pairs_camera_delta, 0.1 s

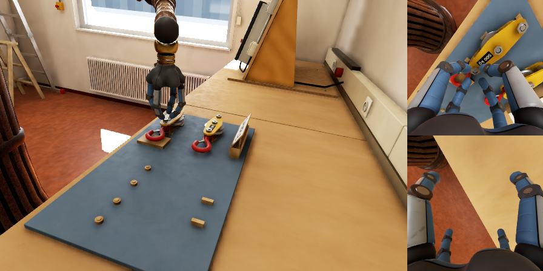R -435 115 57, -8 88 46, 2 46 -89, 195, tips 0 -110 179, 109 0 179, 0 109 179, -109 0 179. L -140 -85 915, -8 88 47, 34 -41 84, 33, tips 0 26 178, 26 0 179, 0 -26 179, -26 0 179. Base. Camera 1416, 8 -88 -47

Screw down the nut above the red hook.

R: position x=+0 y=+0 z=+0 index index_x=+0 index_y=+0 index_z=+0 middle middle_x=+0 middle_y=+0 middle_z=+0 | L: position x=-1 y=+12 z=+5 grip=+1 thumb thumb_x=+0 thumb_y=+0 thumb_z=+0 index index_x=+0 index_y=+0 index_z=+0 middle middle_x=+0 middle_y=+0 middle_z=+0 ring ring_x=+0 ring_y=+0 ring_z=+0 | base forward=+0 left=+0 turn_left=+0.0
